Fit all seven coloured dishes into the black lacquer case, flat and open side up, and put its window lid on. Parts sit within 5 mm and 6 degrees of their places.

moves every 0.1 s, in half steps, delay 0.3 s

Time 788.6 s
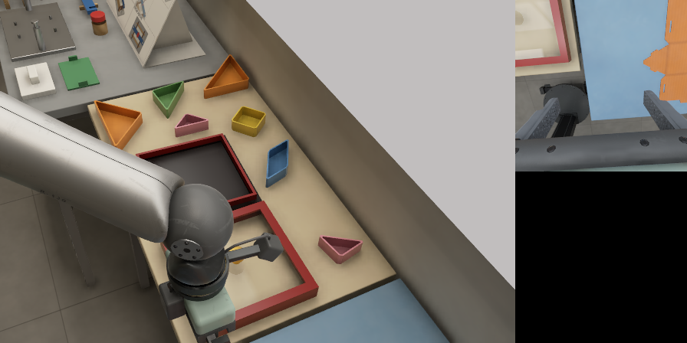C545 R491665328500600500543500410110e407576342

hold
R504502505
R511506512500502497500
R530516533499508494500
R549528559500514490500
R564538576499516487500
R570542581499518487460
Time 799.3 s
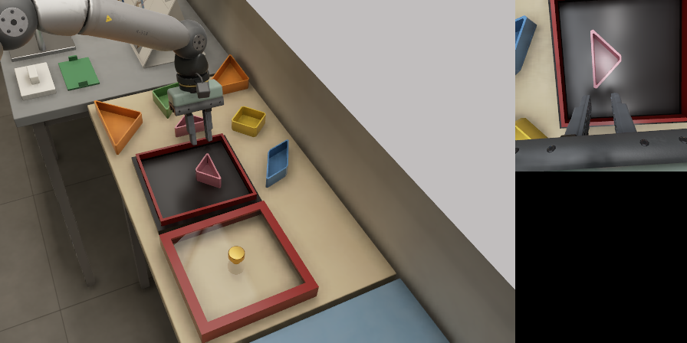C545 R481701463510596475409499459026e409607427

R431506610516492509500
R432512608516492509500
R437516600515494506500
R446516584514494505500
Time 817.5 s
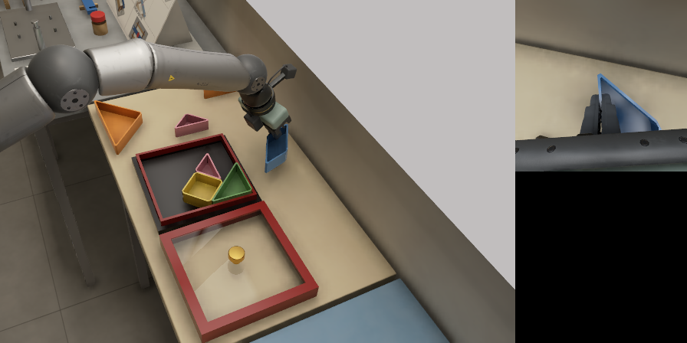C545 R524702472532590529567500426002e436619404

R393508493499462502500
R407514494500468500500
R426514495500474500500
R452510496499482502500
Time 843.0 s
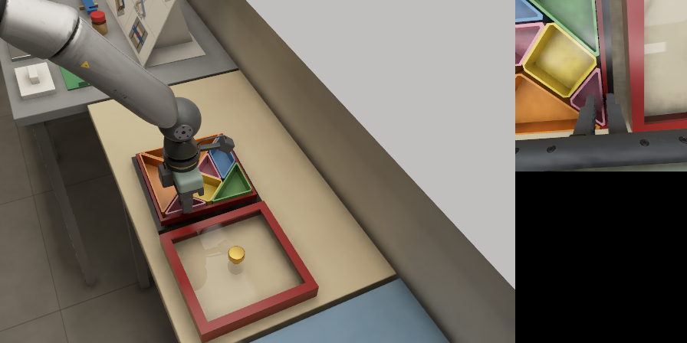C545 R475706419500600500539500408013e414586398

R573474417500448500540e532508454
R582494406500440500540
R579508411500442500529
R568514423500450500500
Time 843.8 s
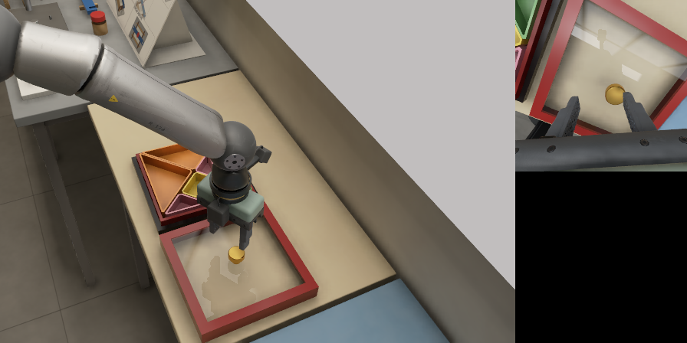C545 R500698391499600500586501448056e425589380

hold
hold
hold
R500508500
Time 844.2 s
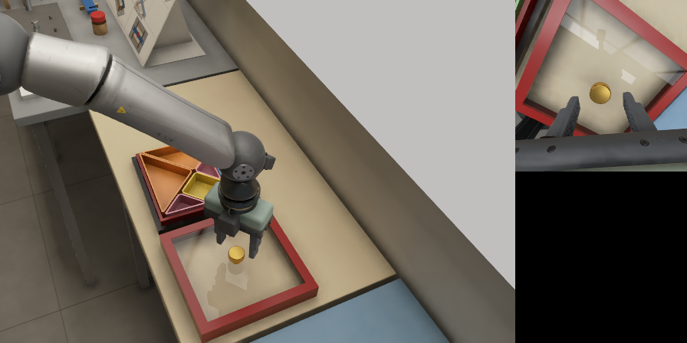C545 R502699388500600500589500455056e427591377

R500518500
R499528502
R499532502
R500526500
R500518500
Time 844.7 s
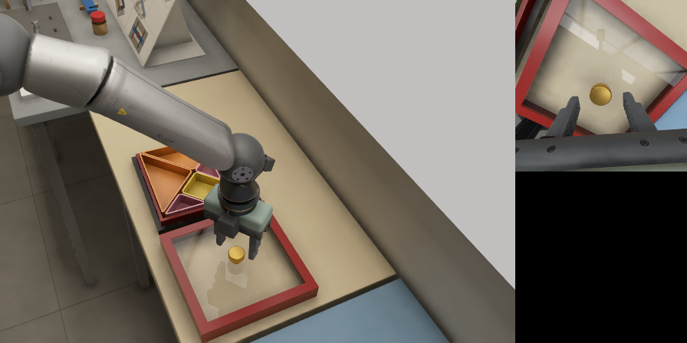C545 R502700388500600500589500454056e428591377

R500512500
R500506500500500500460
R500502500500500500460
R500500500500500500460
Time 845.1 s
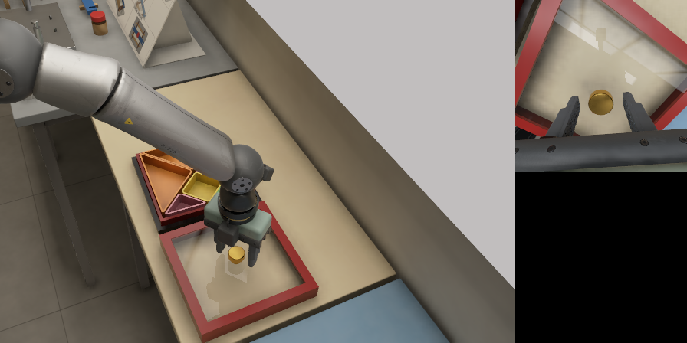C545 R502706388500600500589500454056e430594378

R500500500500500500490
R500496500500500500490
R500482500500500500490
R500466500
R500452500
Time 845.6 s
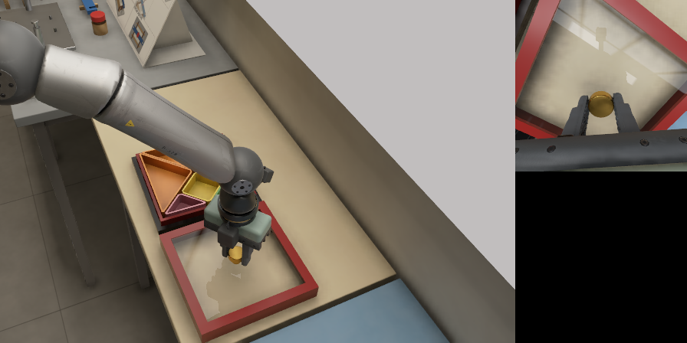C545 R502707388500600500589500454031e430594378

R499444502
R495446514
R487456532
R475474561500502500500
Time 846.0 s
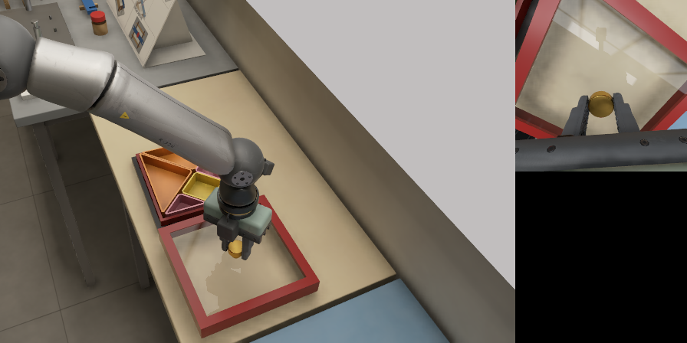C545 R502701388500600500589500454031e428591377

R463488584
R457496600500502500500
R455498603
R455498603
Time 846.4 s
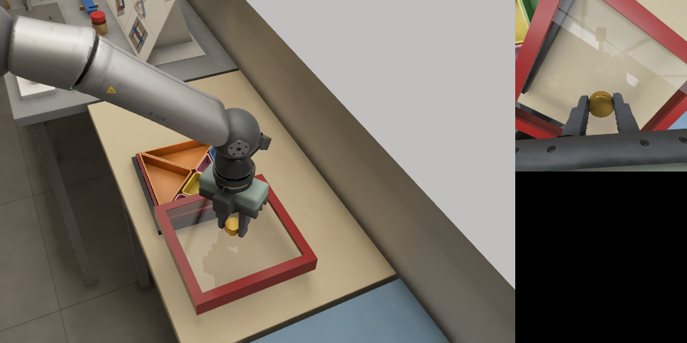C545 R499691396500600500589500454031e423587380

R457500604502502501500
R458506602
R457510600500502500500
R462510586
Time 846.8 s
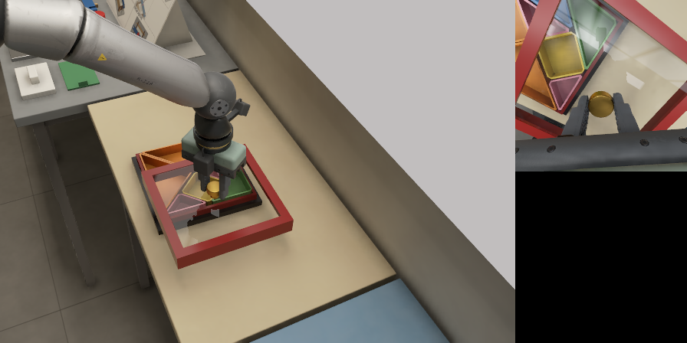C545 R489691418500600500588500453031e418585390

R470510567
R483508542
R492504521
R497500508
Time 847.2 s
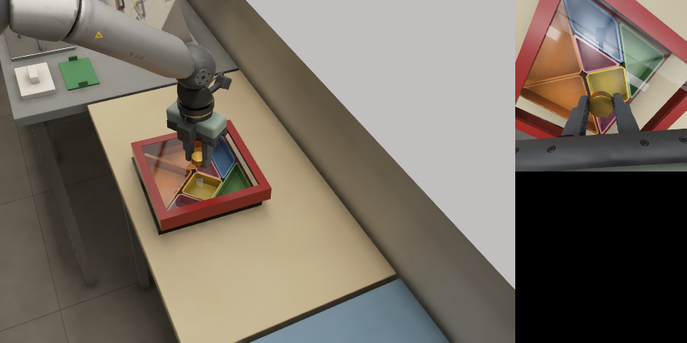C545 R480693440500600500587500451031e414587400

hold
hold
R498498499500502500500
hold
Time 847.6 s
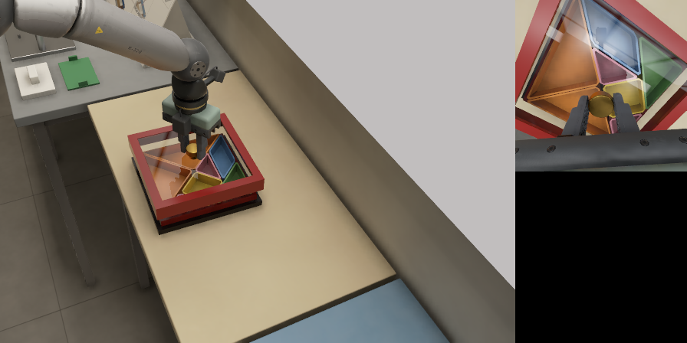C545 R478694446500600500587500451031e414589403

R500498500
R500500500
R500506500
R500512500
R501516498
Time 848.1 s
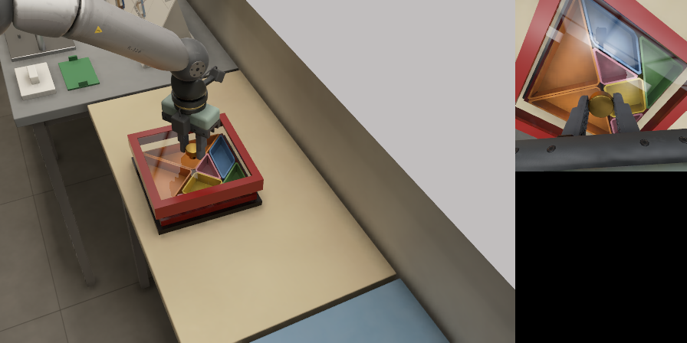C545 R477694446500600500587500450031e414589403

R501518498
R500518500
R499518502
R500516500
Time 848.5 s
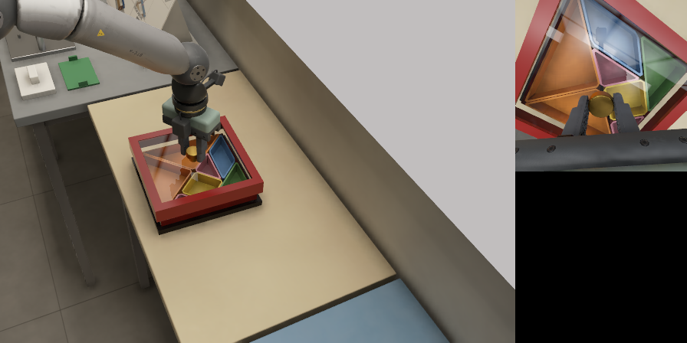C545 R478697446500600500587500450031e415590403

R500516500
R500514500
R500510500
R498504499
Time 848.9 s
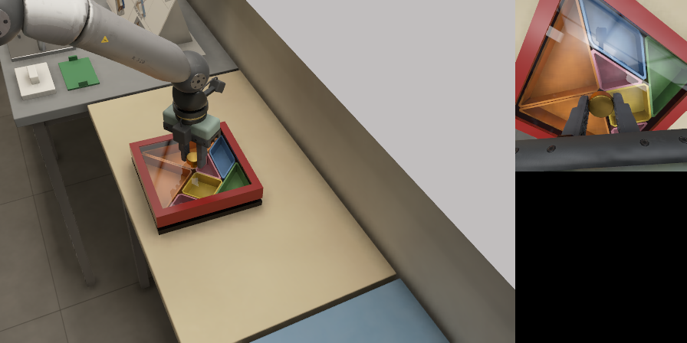C545 R478701446500600500587500450031e416591404

R498504499
hold
hold
R500498500
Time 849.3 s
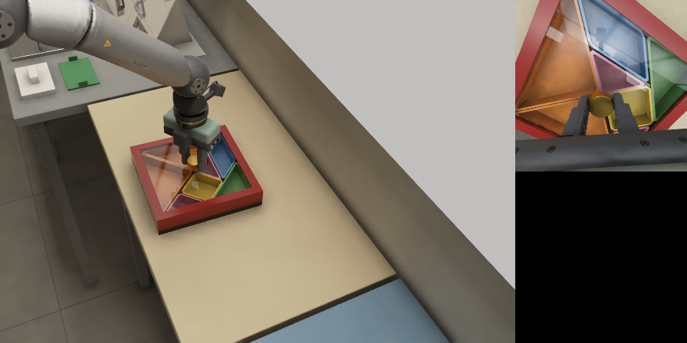C545 R478703446500600500587500450031e417592405

hold
hold
hold
R500500500500500500525
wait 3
R500496500
R500484500
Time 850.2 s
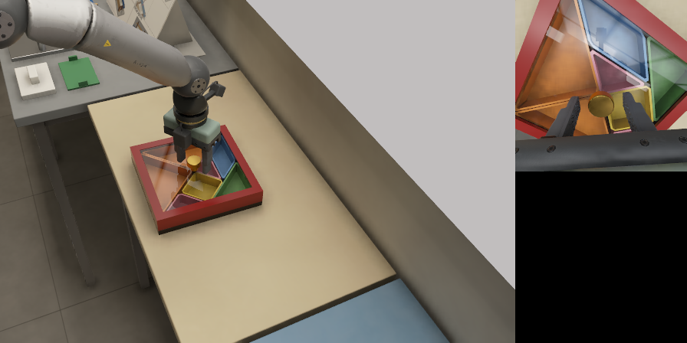C545 R478704446500600500587500450056e417592405

R500464500
R498444499
R498430499
R500422500
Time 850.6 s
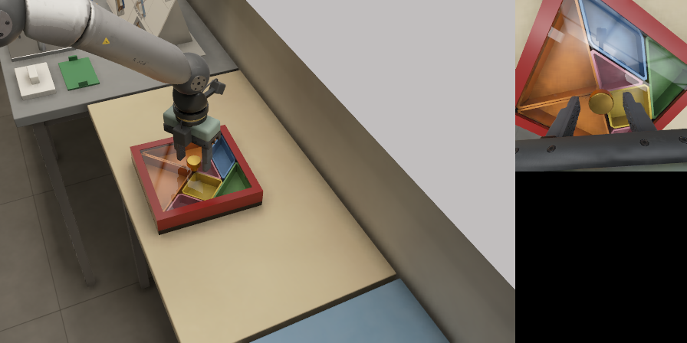C545 R478701446500600500587500450056e416592404

R500428500
R500448500
R500468500
hold
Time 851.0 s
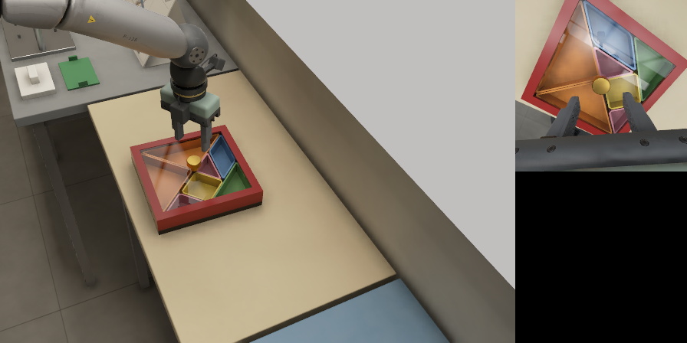C545 R477685446500600500587500450056e412586401

R500498500
hold
hold
hold
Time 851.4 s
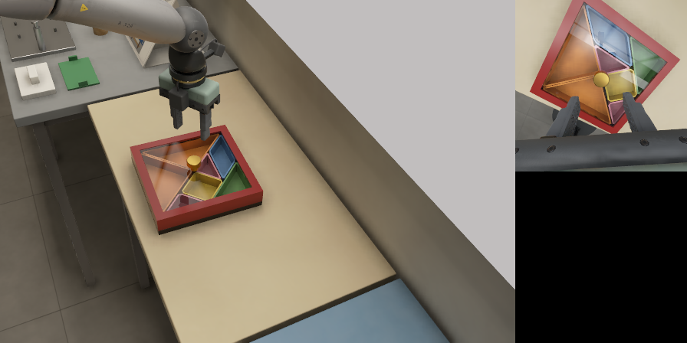C545 R477679446500600500587500450056e409583399

hold
hold
hold
hold
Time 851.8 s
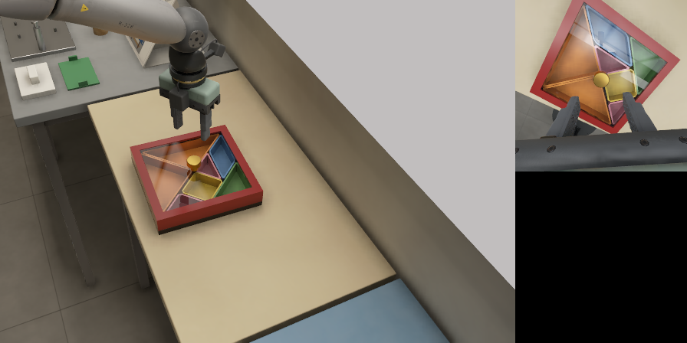C545 R478679446500600500587500450056e410583399

hold
hold
hold
hold
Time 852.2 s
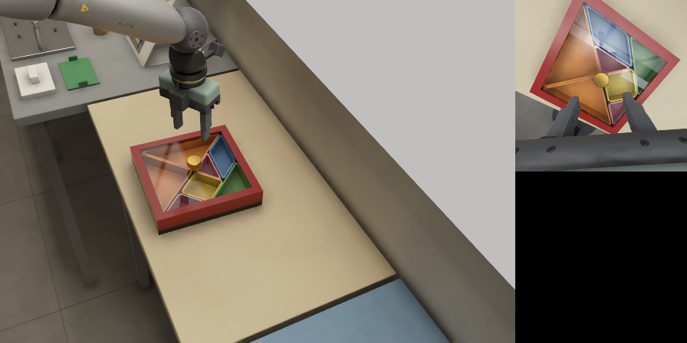C545 R478679446500600500587500450056e410583399

done
